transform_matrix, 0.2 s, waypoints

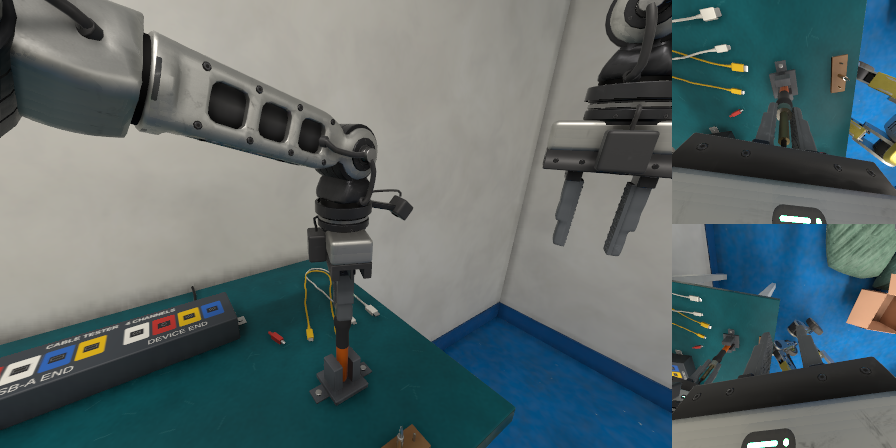R 417 -276 266, 0 0 -100, -57 -82 0, 34. L 463 -9 145, 0 0 -100, -99 -16 0, 20. Base. Camera 133 0 386, 94 0 -34, 0 -100 0
right matrix: 0.820 -0.573 0.000 0.417 -0.573 -0.820 0.003 -0.276 -0.002 -0.002 -1.000 0.266; gripper: 0.034
left matrix: 0.158 -0.987 0.003 0.463 -0.987 -0.158 -0.002 -0.009 0.002 -0.003 -1.000 0.145; gripper: 0.020
base: 0.000 0.000 0.000

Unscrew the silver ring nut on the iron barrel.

left matrix: -0.309 -0.951 0.001 0.463 -0.951 0.309 -0.003 -0.009 0.002 -0.002 -1.000 0.145; gripper: 0.035
